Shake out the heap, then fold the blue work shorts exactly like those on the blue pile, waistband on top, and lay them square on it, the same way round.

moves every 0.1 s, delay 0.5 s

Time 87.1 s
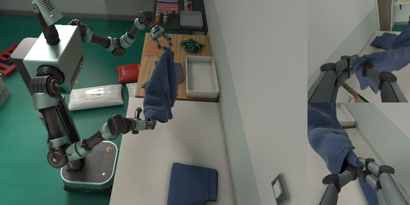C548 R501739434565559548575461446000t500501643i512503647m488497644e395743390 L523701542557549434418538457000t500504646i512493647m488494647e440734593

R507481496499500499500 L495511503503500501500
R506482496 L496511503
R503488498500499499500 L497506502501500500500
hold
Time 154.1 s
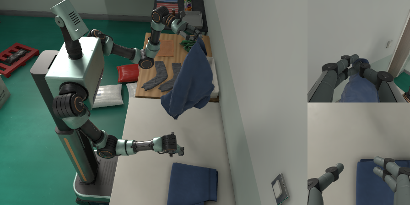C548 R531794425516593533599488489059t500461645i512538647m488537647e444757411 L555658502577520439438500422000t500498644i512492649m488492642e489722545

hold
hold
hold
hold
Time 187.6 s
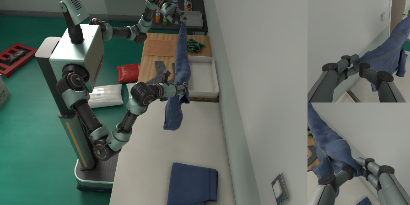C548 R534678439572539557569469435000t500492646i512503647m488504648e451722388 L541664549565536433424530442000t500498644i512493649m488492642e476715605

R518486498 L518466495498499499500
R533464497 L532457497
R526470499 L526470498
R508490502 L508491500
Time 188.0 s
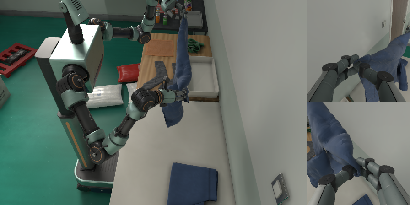C548 R534687438572541556569467436000t500492646i512503647m488504648e446725386 L541653544567532433426529440000t500498644i512493649m488492642e483711597

R486509501 L486510503
R472520501 L471520504
R467527501 L467527503
R470528502500500500500 L470528502
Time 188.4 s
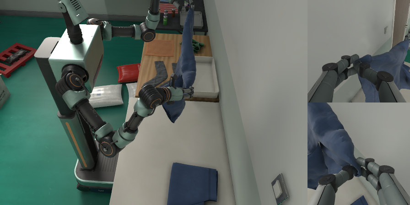C548 R543680437572541556569466436000t500492646i512503647m488504648e457724395 L549639541568530433426529439000t500498644i512493649m488492642e491700585

R473530502 L474530503
R475530502 L475530503
R475527502 L476527503
R483514502 L483515502
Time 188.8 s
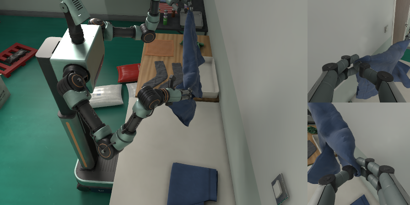C548 R538686438572542555569466436000t500492646i512503647m488504648e453725392 L544645542568530433427529438000t500498644i512493649m488492642e490703587

R494501500 L494501501
R511486498 L512485500
R524475497 L525475499
R529470497 L529471497
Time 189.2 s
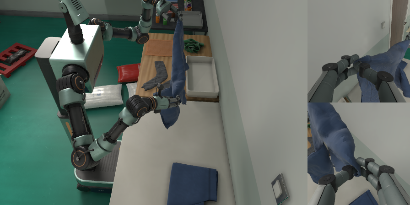C548 R527699438572542555569466436000t500492646i512503647m488504648e430723378 L533658542569530434427529438000t500498644i512493649m488492642e479714600

R528469498 L527469498
R524467499 L523466499
R521466500 L520466500
R518471499 L517471500
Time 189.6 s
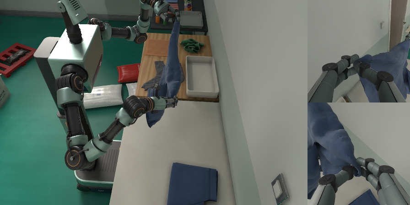C548 R526697438572542555569466436000t500492646i512503647m488504648e426720375 L533656543568530433427529438000t500498644i512493649m488492642e478715602

R510484500 L510484500
R500498500 L499498500
R486514500 L485513502
R474524501 L475524503
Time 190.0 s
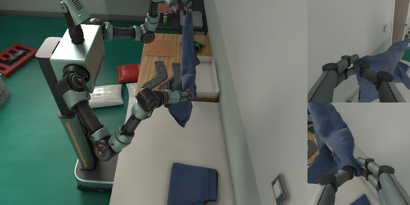C548 R540685437572542556569466436000t500492646i512503647m488504648e451726391 L546643541568530433426529439000t500498644i512493649m488492642e489704589

R469528502 L470528503
R469529502 L469528503
R471530502 L471529503
R472530502500500500500 L472530503
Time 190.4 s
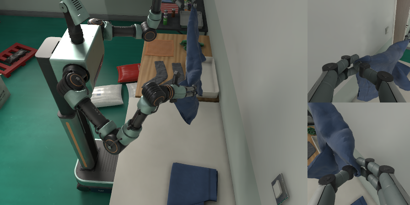C548 R543680438572542556569466436000t500492646i512503647m488504648e460722397 L550639541568530433427529438000t500498644i512493649m488492642e492698584

R477524502 L477525502
R486513501 L487513501
R499498500 L500498501
R515483497 L515483500
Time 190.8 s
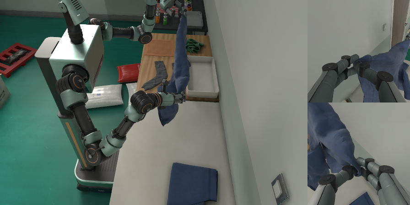C548 R531693438572542555569466436000t500492646i512503647m488504648e442726385 L538652542569530434427529438000t500498644i512493649m488492642e485709594

R525474497 L525473498
R528469498 L528469497
R525469498 L525469499
R522467499 L522467500
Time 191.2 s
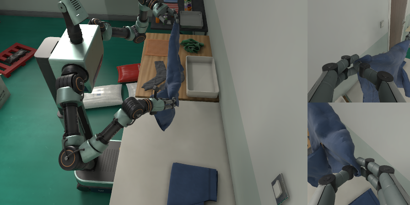C548 R523701439572542555569466436000t500492646i512503647m488504648e421716372 L530660543568530433427529438000t500498644i512493649m488492642e475716606

R521467500 L520467500
R518473500 L517473499
R509487500 L509487500
R497502499 L497502501
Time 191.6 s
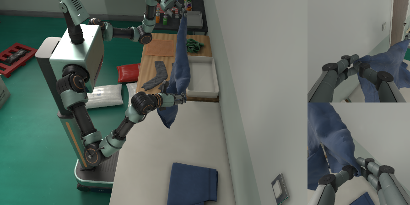C548 R535691438572542556569466436000t500492646i512503647m488504648e441726385 L542650541568530433426528439000t500498644i512493649m488492642e485710594

R483516500 L482515502
R472525501 L472524503
R469528502 L469528503
R470529502 L470529503
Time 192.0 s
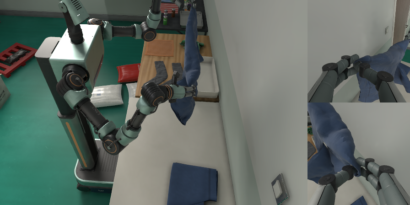C548 R544679438572542555569466436000t500492646i512503647m488504648e460723397 L550638541568530433426529439000t500498644i512493649m488492642e492698584

R472529502 L472529503
R472530502 L473530503
R478523502 L478523502
R487510502 L488511501
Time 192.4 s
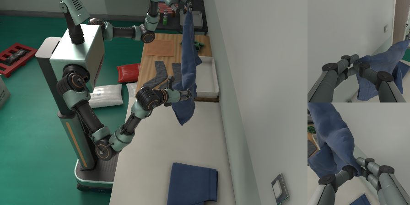C548 R537687438572542555569466436000t500492646i512503647m488504648e451726391 L543646542568530433427529438000t500498644i512493649m488492642e489704588

R502495499 L503495501
R517481497 L518480500
R527473497 L526472498
R526472498 L526472497
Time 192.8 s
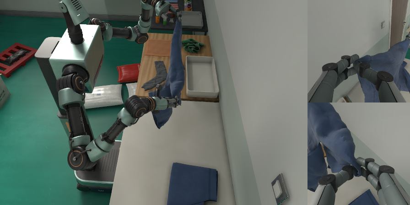C548 R525700438572542555569466436000t500492646i512503647m488504648e427721376 L532659542569530434427529438000t500498644i512493649m488492642e478715602

R514481500 L514481499
L500490501
hold
hold
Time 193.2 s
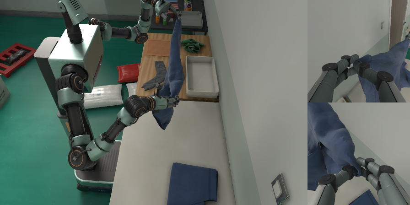C548 R528696438572542555569466436000t500492646i512503647m488504648e429722377 L535655542568530433427529438000t500498644i512493649m488492642e479715601

hold
hold
hold
hold
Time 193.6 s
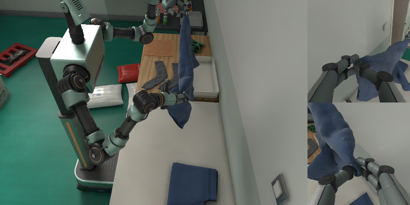C548 R534691438572542555569466436000t500492646i512503647m488504648e444726386 L541649542568530433427529438000t500498644i512493649m488492642e486708592

R497497501
R496497501 L496498502
R497498501
hold
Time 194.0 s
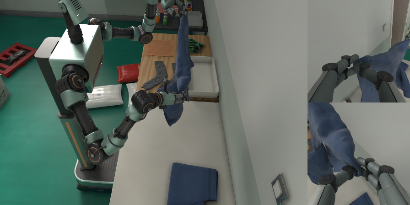C548 R534691438572542555569466436000t500492646i512503647m488504648e444726387 L541649542568530433427529438000t500498644i512493649m488492642e486708592

hold
L499499501
hold
hold
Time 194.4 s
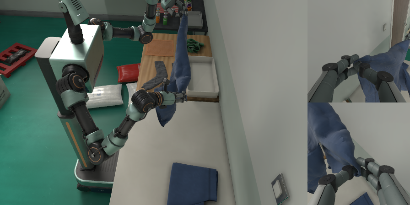C548 R534690438572542555569466436000t500492646i512503647m488504648e444726387 L540649542568530433427529438000t500498644i512493649m488492642e486708592

hold
hold
hold
hold
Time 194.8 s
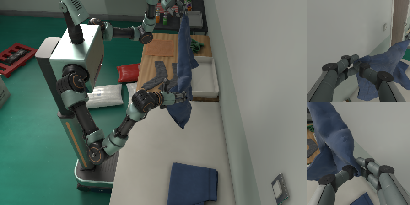C548 R534690438572542555569466436000t500492646i512503647m488504648e444727387 L541649542568530433427529438000t500498644i512493649m488492642e486708593

hold
hold
hold
hold
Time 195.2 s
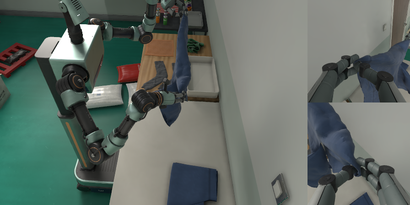C548 R534690438572542555569466436000t500492646i512503647m488504648e444726387 L541649542568530433427529438000t500498644i512493649m488492642e486708593

hold
hold
hold
hold
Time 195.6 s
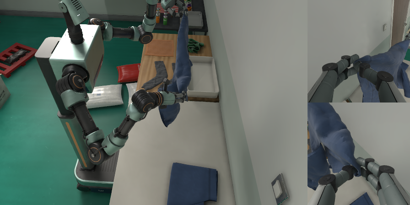C548 R534690438572542555569466436000t500492646i512503647m488504648e444726387 L541649542568530433427529438000t500498644i512493649m488492642e486708593

hold
hold
hold
hold
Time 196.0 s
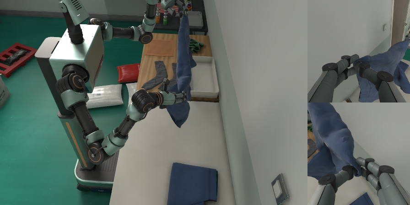C548 R534690438572542555569466436000t500492646i512503647m488504648e444726387 L541649542568530433427529438000t500498644i512493649m488492642e486708593

hold
hold
hold
hold
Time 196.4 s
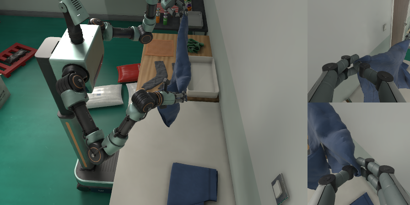C548 R534690438572542555569466436000t500492646i512503647m488504648e444726387 L541649542568530433427529438000t500498644i512493649m488492642e486708593

hold
hold
hold
hold
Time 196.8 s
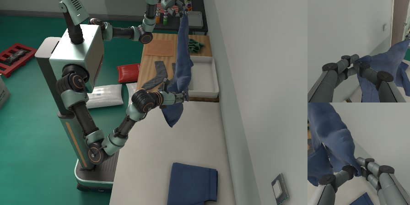C548 R534690438572542555569466436000t500492646i512503647m488504648e444726387 L541649542568530433427529438000t500498644i512493649m488492642e486708593

hold
hold
hold
hold
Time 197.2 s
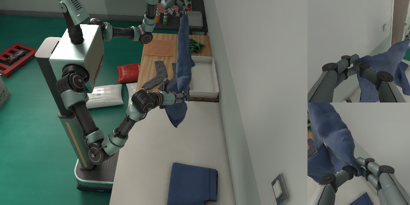C548 R534690438572542555569466436000t500492646i512503647m488504648e444726387 L541649542568530433427529438000t500498644i512493649m488492642e486708593

hold
hold
hold
hold
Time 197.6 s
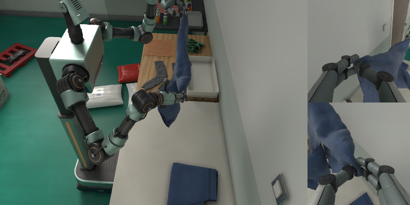C548 R534690438572542555569466436000t500492646i512503647m488504648e444726387 L541649542568530433427529438000t500498644i512493649m488492642e486708593

hold
hold
hold
hold
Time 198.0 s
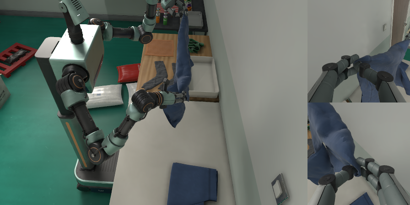C548 R534690438572542555569466436000t500492646i512503647m488504648e444726387 L541649542568530433427529438000t500498644i512493649m488492642e486708593

hold
hold
hold
hold
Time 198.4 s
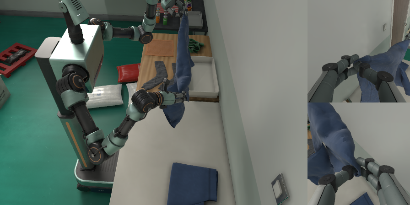C548 R534690438572542555569466436000t500492646i512503647m488504648e444726387 L541649542568530433427529438000t500498644i512493649m488492642e486708593

hold
hold
hold
hold
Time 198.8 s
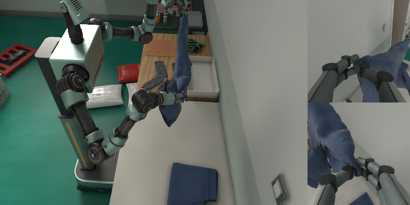C548 R534690438572542555569466436000t500492646i512503647m488504648e444726387 L541649542568530433427529438000t500498644i512493649m488492642e486708593

hold
hold
hold
hold
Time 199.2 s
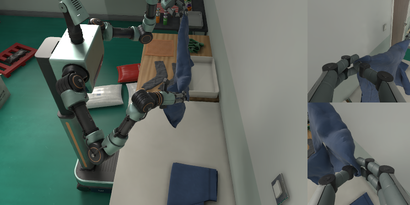C548 R534690438572542555569466436000t500492646i512503647m488504648e444726387 L541649542568530433427529438000t500498644i512493649m488492642e486708593

hold
hold
hold
hold
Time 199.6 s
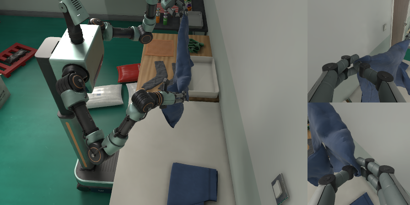C548 R534690438572542555569466436000t500492646i512503647m488504648e444726387 L541649542568530433427529438000t500498644i512493649m488492642e486708593

hold
hold
hold
hold
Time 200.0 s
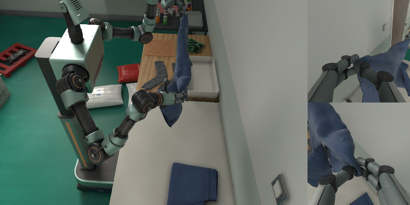C548 R534690438572542555569466436000t500492646i512503647m488504648e444726387 L541649542568530433427529438000t500498644i512493649m488492642e486708593

hold
hold
hold
hold
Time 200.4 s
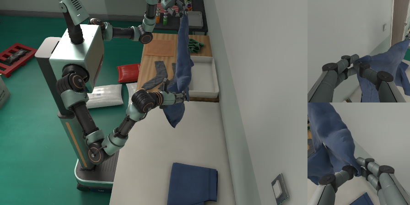C548 R534690438572542555569466436000t500492646i512503647m488504648e444726387 L541649542568530433427529438000t500498644i512493649m488492642e486708593

B501499500
B507494500
B518484500
B529474500
